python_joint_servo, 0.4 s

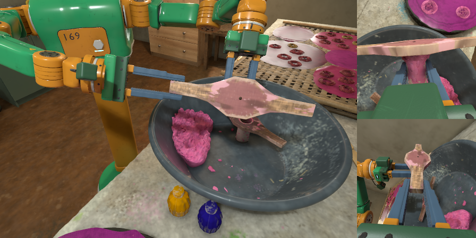R joints 96 -2 -104 51 0 31 -18, 462 215 320, 13 96 -23, 41 -26 -87, 25. L joints 84 63 -51 67 89 -90 -17, 477 338 276, 48 -26 -84, -35 -93 10, 33. Torso joints 738. Camera 825 144 537, -76 15 -63, 21 98 -2
right.servo_j([1.677, -0.043, -1.817, 0.883, -0.002, 0.542, -0.314])
right.gripper.move(0.025)
left.servo_j([1.466, 1.099, -0.894, 1.164, 1.547, -1.569, -0.288])
left.gripper.move(0.033)
torso.move(0.738)

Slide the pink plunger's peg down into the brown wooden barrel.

right.servo_j([1.684, -0.048, -1.822, 0.873, -0.003, 0.552, -0.307])
right.gripper.move(0.000)
left.servo_j([1.462, 1.107, -0.892, 1.171, 1.554, -1.572, -0.285])
left.gripper.move(0.060)
